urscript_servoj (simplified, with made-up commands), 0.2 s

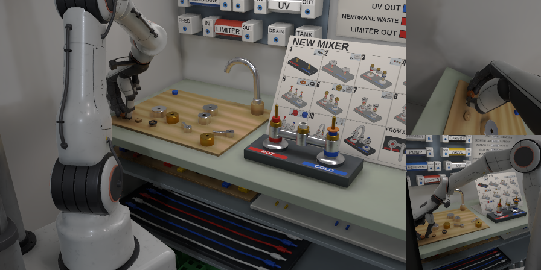R joints -38 14 106 32 51 -94, 427 448 31, 0 2 -100, 0 100 2, 17, tips 21 47 176, 34 85 178, 9 85 178, -14 57 88, -30 57 79. Torso joints 387. Base. Camera -274 -738 587, 59 68 -43, 74 -67 -4
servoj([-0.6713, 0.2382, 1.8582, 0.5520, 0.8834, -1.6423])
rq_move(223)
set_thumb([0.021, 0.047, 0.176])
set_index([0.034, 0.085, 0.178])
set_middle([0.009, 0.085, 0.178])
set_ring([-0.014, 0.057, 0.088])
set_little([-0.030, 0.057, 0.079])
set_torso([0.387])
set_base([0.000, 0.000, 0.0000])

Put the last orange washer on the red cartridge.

servoj([-0.6707, 0.2390, 1.8613, 0.5589, 0.8805, -1.6474])
rq_move(251)
set_thumb([0.022, 0.060, 0.173])
set_index([0.033, 0.079, 0.176])
set_middle([0.009, 0.077, 0.175])
set_ring([-0.015, 0.058, 0.084])
set_little([-0.030, 0.058, 0.076])
